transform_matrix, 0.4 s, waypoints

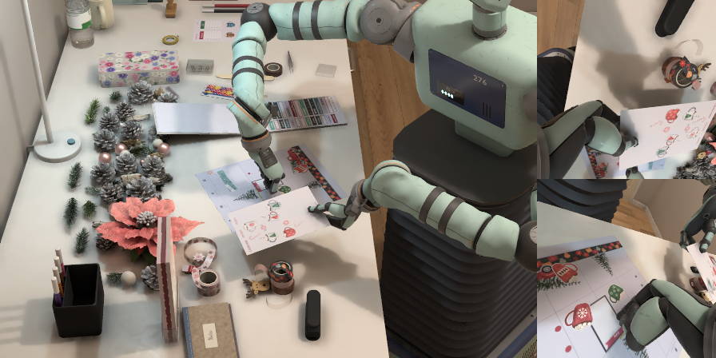R 425 -285 12, -8 -30 -95, 10 95 -31, 0, tips 18 37 68, 14 40 105, 5 37 63. L 484 -95 92, 35 -92 -19, 22 -12 97, 0, tips 13 -34 104, 18 -40 105, 4 -42 104. Camera 1504 784 1300, -55 -54 -64, -70 71 0
right matrix: -0.992 0.097 -0.083 0.425 0.117 0.945 -0.305 -0.285 0.049 -0.312 -0.949 0.012; gripper: 0.000; thumb: 0.018 0.037 0.068; index: 0.014 0.040 0.105; middle: 0.005 0.037 0.063
left matrix: 0.909 0.224 0.351 0.484 0.382 -0.116 -0.917 -0.095 -0.165 0.968 -0.191 0.092; gripper: 0.000; thumb: 0.013 -0.034 0.104; index: 0.018 -0.040 0.105; middle: 0.004 -0.042 0.104

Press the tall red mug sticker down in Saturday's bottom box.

right matrix: -0.991 0.105 -0.083 0.414 0.121 0.966 -0.227 -0.285 0.057 -0.235 -0.970 0.026; index: 0.014 0.042 0.105
left matrix: 0.909 0.224 0.351 0.484 0.382 -0.116 -0.917 -0.095 -0.165 0.968 -0.191 0.093; thumb: 0.019 -0.070 0.080; index: 0.014 -0.013 0.088; middle: 0.004 -0.030 0.096
